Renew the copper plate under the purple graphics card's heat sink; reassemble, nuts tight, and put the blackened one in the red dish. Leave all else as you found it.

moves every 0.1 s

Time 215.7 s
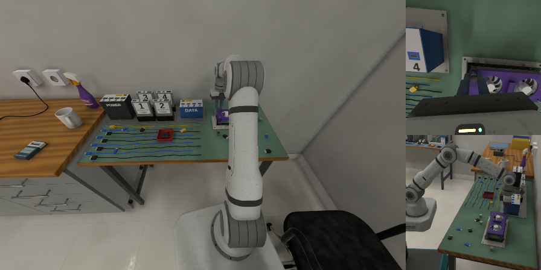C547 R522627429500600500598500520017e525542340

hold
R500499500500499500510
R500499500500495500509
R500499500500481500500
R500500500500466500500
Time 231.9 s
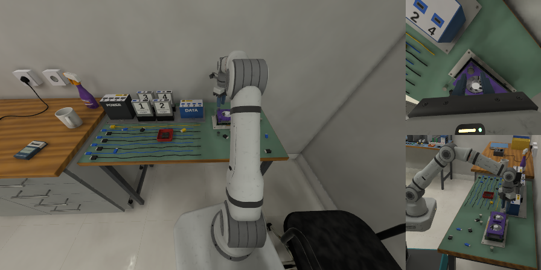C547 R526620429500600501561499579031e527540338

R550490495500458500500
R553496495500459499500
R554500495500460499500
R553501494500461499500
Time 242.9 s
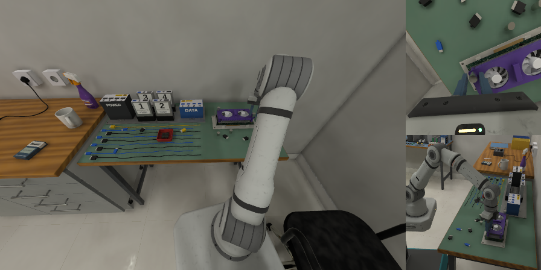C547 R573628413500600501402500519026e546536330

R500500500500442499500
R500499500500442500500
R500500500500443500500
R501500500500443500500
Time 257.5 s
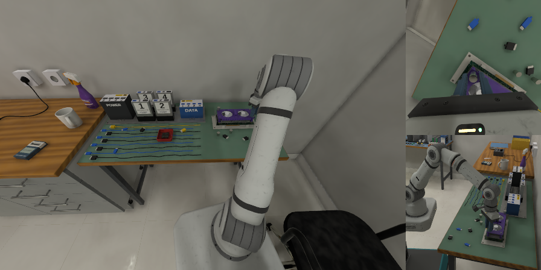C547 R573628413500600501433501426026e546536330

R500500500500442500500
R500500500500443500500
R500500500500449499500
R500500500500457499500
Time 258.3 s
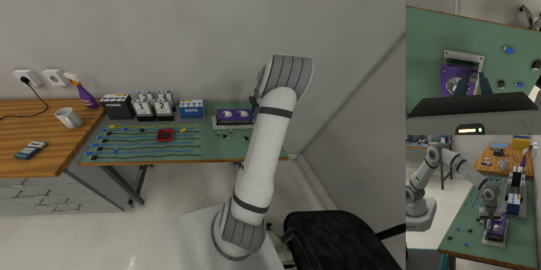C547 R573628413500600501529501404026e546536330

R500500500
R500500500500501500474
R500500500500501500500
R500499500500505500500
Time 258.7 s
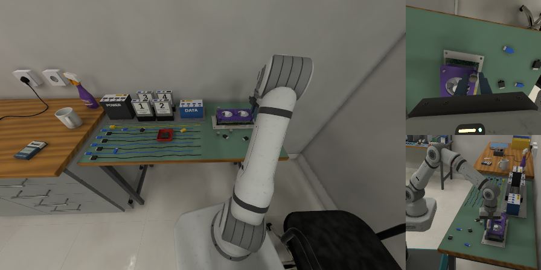C547 R573628413500600501528501404020e546536330

R501499500500518500500
R501500500500533500500
R501500500500546500500
R501500500500554500500
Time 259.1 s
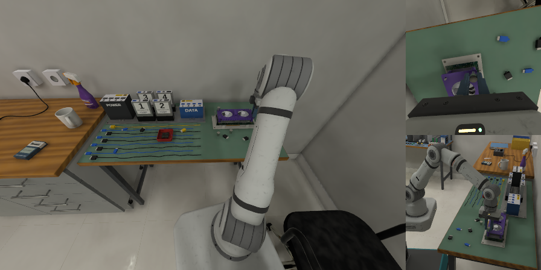C547 R573628413500600501487501401017e546536330

R501500500500558500500
R500500500500558500500
R500500500500558500500
R500500500501558500500
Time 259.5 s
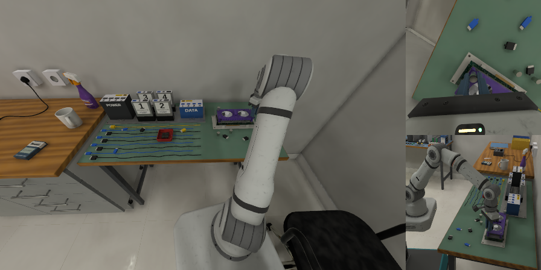C547 R573628413500600500419500442017e546536330

R500500500501558500500
R500499500500558500500
R500499500500558501500
R500499500500558501500
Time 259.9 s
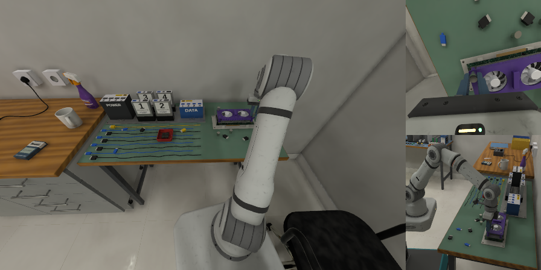C547 R573628413500600500402500520017e546536330

R500499500500557500500
R500499500500557500500
R500499500501558500500
R500499500501558500500
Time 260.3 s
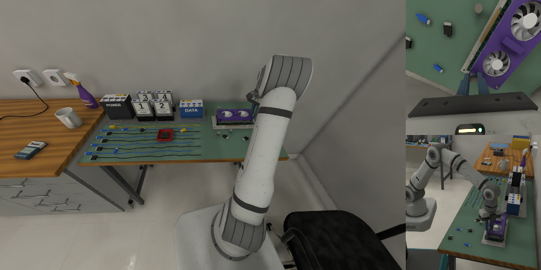C547 R573628413500600500448500585017e546536330

R500499500501558500500
R500499500500558501500
R500499500501558501500
R500499500501558500500
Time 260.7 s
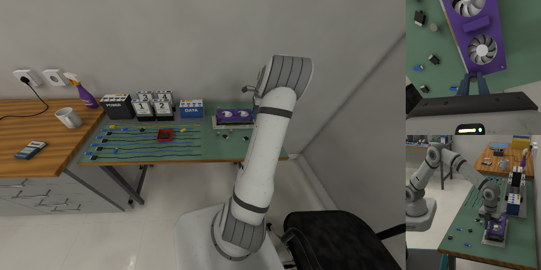C547 R573628413500600500527500596017e546536330

R500499500500558500500
R500499500500558500500
R500499500500557500500
R500499500501556500500
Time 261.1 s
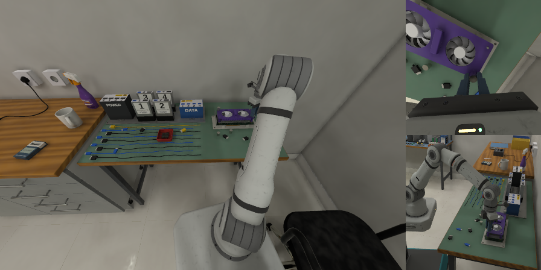C547 R573628413500600500589500545017e546536330

R500499500501552500500
R500499500500544500500
R500499500500526500500
R500499500500510500500
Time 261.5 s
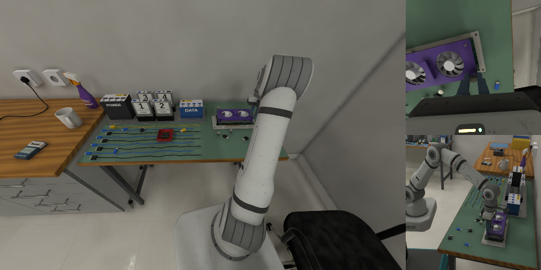C547 R573628413500600501599500487017e546536330

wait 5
R500498500
hold
hold
R500498500500499500510
R500498500500495500509
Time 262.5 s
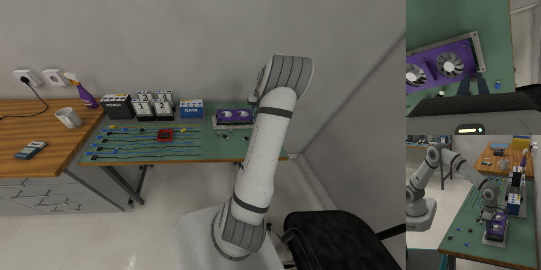C547 R573628413500600501599500486017e546536330

R500498500500482500500
R500500500500467500500
R500501500500454500500
R500500500500446500500
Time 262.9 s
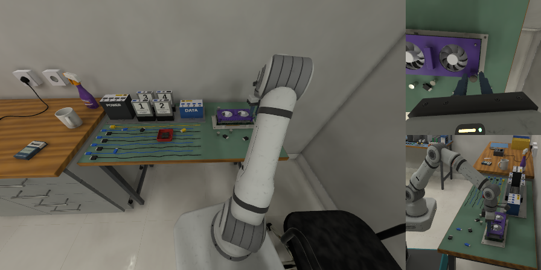C547 R573628413500600501596500528026e546536330

R500500500500443500500
R500500500500443500500
R500500500500443500500
R500500499500443500500
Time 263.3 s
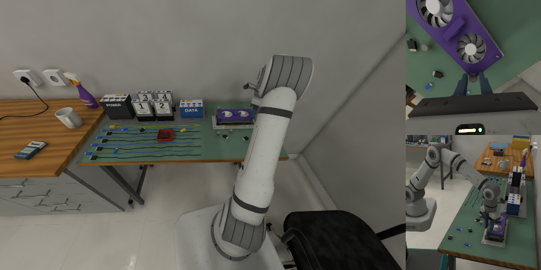C547 R573628413500600501546499589026e546536330

R500500499500443499500
R500500500500442499500
R500499500500442500500
R500500500499443500500
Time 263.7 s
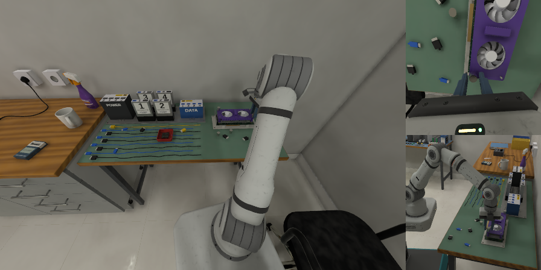C547 R573628413500600501467499594026e546536330

R500500500500443500500
R500500500500443500500
R501499500500443500500
R500499500500442499500
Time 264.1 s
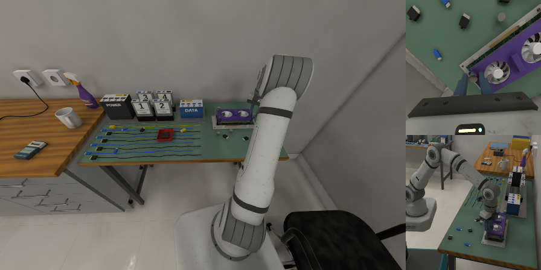C547 R573628413500600501409499541026e546536330

R500500500500442499500
R500500500500443500500
R500500500500443500500
R500500500500443500500
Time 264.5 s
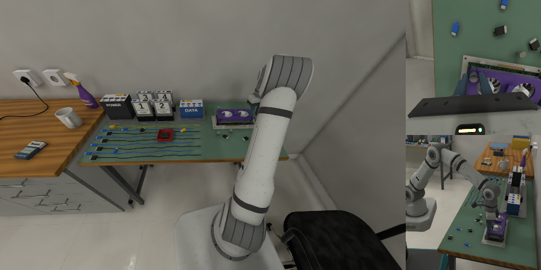C547 R573628413500600501408500461026e546536330

R500499499500443499500
R500499500500443499500
R500500500500442500500
R500500500500442500500
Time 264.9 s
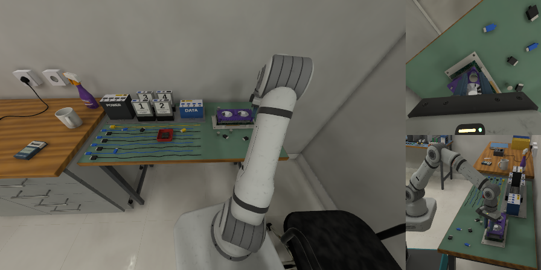C547 R573627413500600501465501406026e546536330

R500500500500443500500
R500499500500443500500
R500500500500443500500
R500500500500444499500
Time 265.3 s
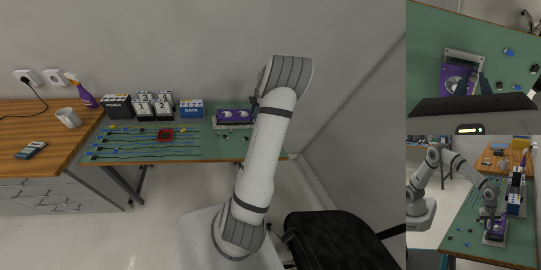C547 R573628413500600501544501410026e546536330

R500500500500449499500
R500499500500457500500
R500500500500474500500
R500500499500490500500
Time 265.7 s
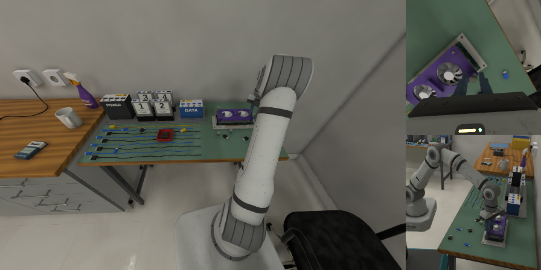C547 R573628413500600501587500450026e546536330

hold
hold
hold
hold
R500500500500501500474
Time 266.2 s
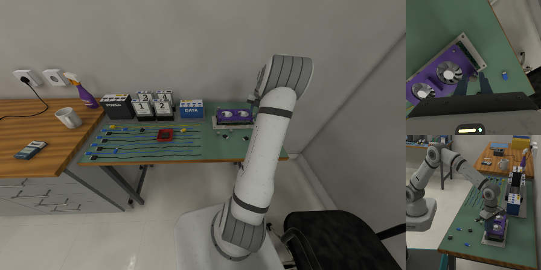C547 R573628413500600501587500451026e546536330

R500500501500505500500
R500499501500518500500
R500499500500533500500
R500499500501546500500
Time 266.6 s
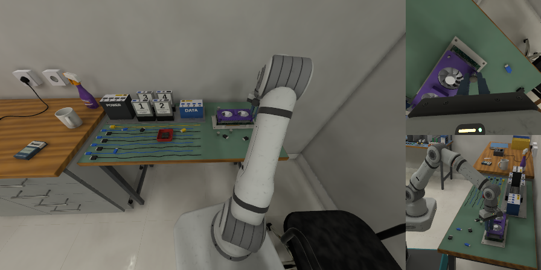C547 R573628413500600500567500426017e546536330

R500499500501554500500
R500499500500557500500
R500499500500558501500
R500499500500558501500
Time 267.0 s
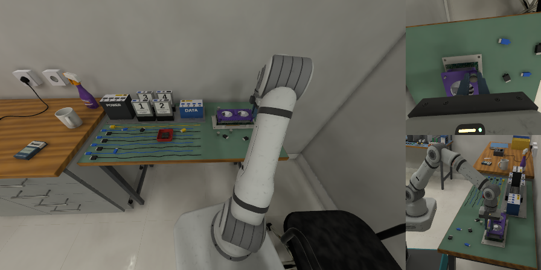C547 R573628413500600500493500400017e546536330

R500499500501558500500
R500499500501558500500
R500499500500557500500
R500499500500557501500
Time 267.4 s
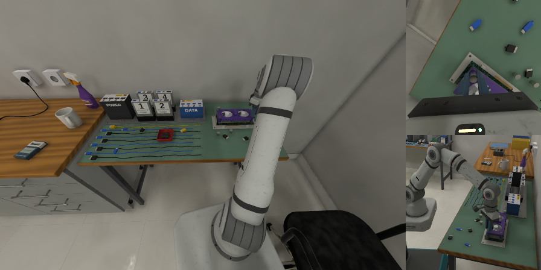C547 R573628413500600500423501437017e546536330

R500499501501558501500
R500499501501558500500
R500499501500558500500
R500499501500558500500
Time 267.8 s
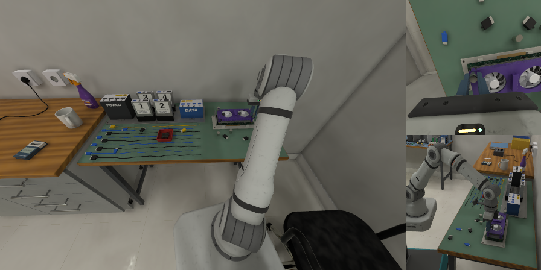C547 R573628413500600500401500514017e546536330

R500499501500558500500
R500499501501557500500
R500499501501557500500
R500499501501558500500
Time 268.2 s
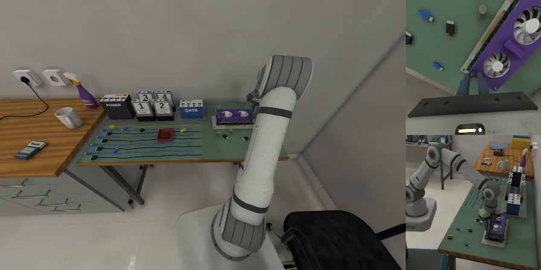C547 R573628413500600501442500582017e546536330

R500499500500558501500
R500500500500558501500
R500500500500558500500
R500500500500559500500
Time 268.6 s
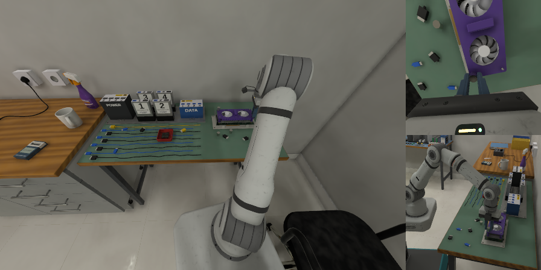C547 R573628413500600500520500598017e546536330

R500500500501558500500
R500500500501552500500
R500500500500544500500
R500500500500527500500
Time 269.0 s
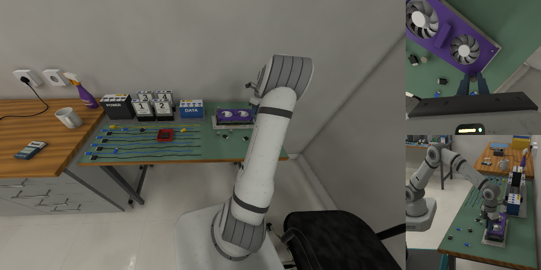C547 R573628413500600501577500564017e546536330

R500500500500511500500
hold
hold
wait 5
R500501500500511500500
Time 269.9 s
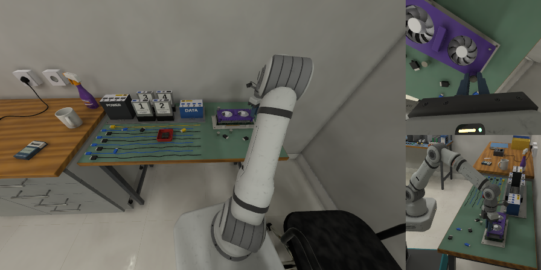C547 R573628413500600501580500560017e546536330

R500501500500522500500
R500500500500528500500
R500500500500527500500
R500500500500518500500
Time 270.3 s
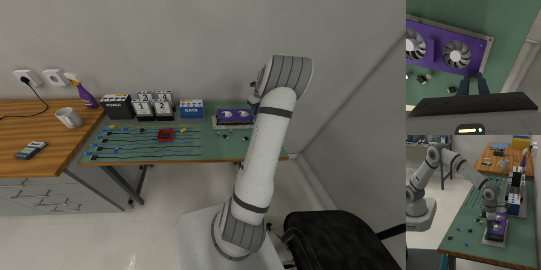C547 R573628413500600501595500531017e546536330

hold
hold
hold
R500500500500501500514
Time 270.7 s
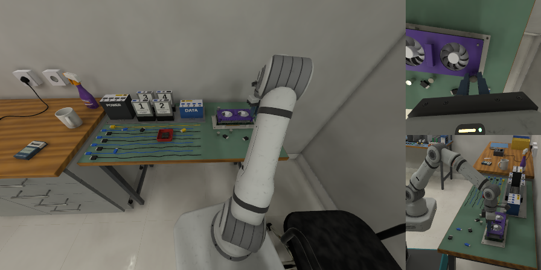C547 R573628413500600501597500525017e546536330

hold
hold
hold
R500493500500493500500
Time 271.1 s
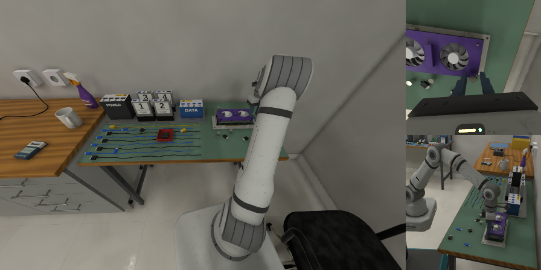C547 R573628413500600500597500525031e546536330

R499481499500480500500
R489476495500465500500
R473481488500453500500
R458489482500445500500
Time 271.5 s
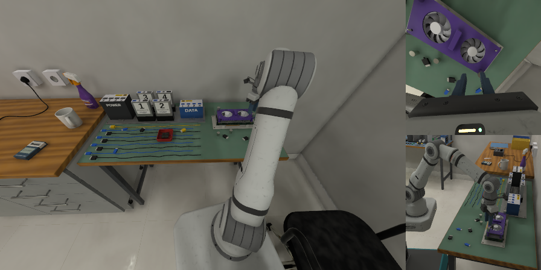C547 R566620410500600501570499571031e543533326

R450495478500442500500
R447499477500442500500
R446500477500442500500
R447500477500442500500
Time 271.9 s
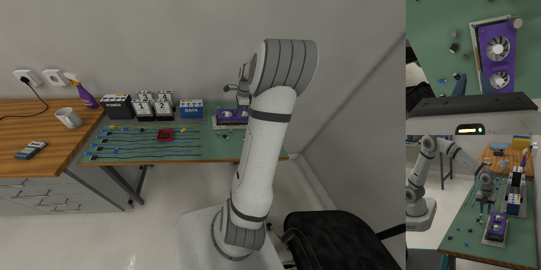C547 R544619401500600501494499600031e534526316

R447499477499443500500
R450503478499443500500
R455509481500442500500
R466521485500442501500
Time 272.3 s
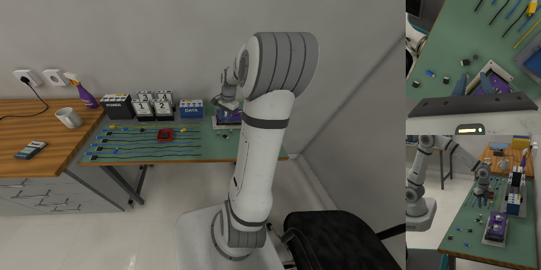C547 R524622392500600502423499564031e527522308

R478534491499442500500
R489542496499448500500
R496539498500457500500
R499526498500471500500
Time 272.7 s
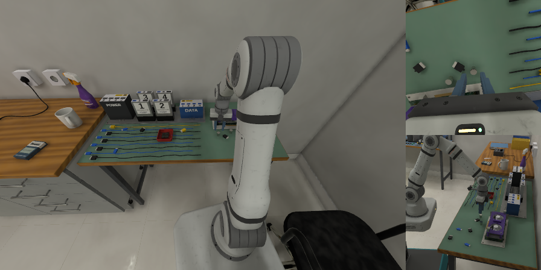C547 R520637390500600501400500501031e524524313

R500512499500486500500
hold
hold
hold
R500499501
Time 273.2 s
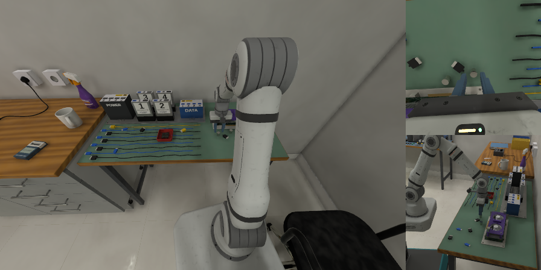C547 R520639390500600501400500494031e524525315

R500500501
R500506500
R499512499
R499514499
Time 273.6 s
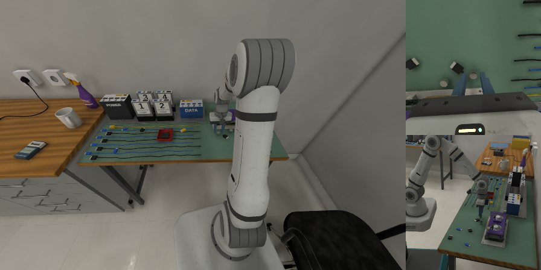C547 R520642390500600501400500494031e524526316

R500513500
hold
hold
R500500499
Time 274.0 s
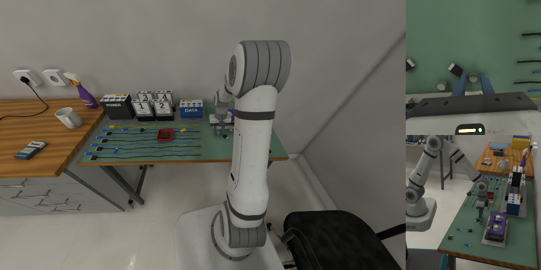C547 R520645390500600501400500494031e524527318

hold
R500500500500500500469
hold
hold
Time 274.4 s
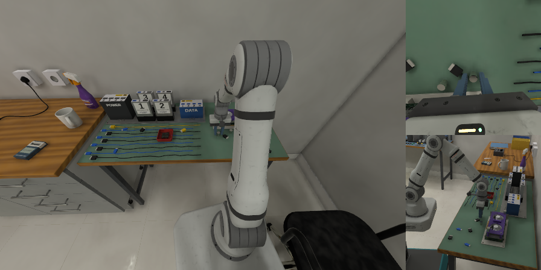C547 R520645390500600501400500494022e524527318

hold
hold
hold
R500498500500498500500
R500487500500488500500
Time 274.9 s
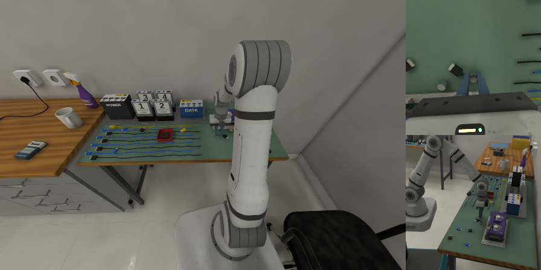C547 R520645390500600501400500493017e524527318

R500473500500475500500
R500458501500460500500
R500449503500450500500
R501447506500445500500
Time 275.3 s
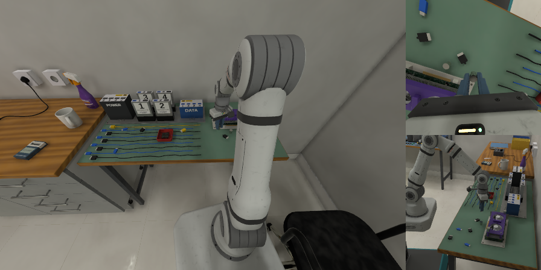C547 R520629391500600501416500445017e525523310

R502450509500444500500
R502456515500444499500
R503464523500443499500
R504479536500443499500
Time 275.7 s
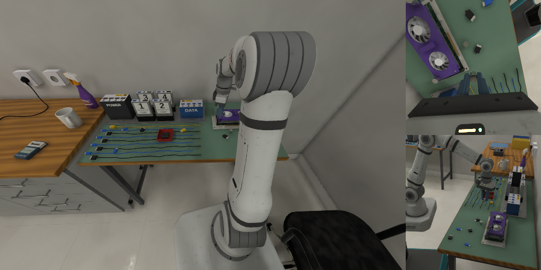C547 R521611397500600501482501402017e525522308

R506495544500444500500
R505518536500445500500
R503535520500447500500
R500539507501455500500
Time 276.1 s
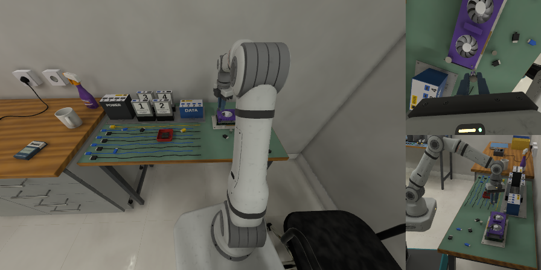C547 R522616410500600500556500417017e525529322

R500533503501464500500
R500522500501466500500
R500512499500463500500
R500507499500464500500
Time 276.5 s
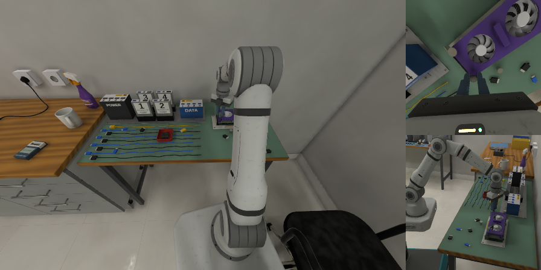C547 R522626411500600501590501457017e525531325

R500506500500470500500
R500503500500482500500
hold
hold
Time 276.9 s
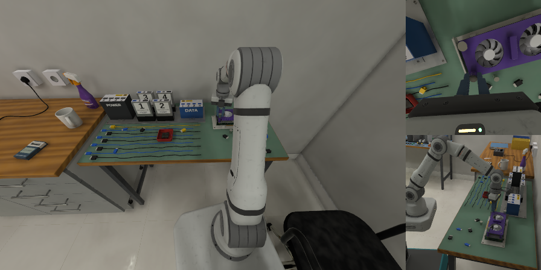C547 R523627411500600501599500483017e525531326

R500502500500499500500
R500502500500502500500
R500502500500516500500
R500502500500533500500
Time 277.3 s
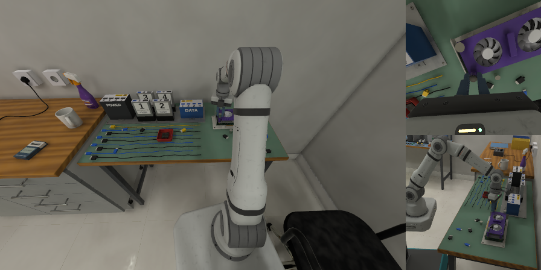C547 R523627411500600501595501470017e525531326

R500502500500547500500
R500502500500554500500
R500502500500558500500
R500502500500559501500
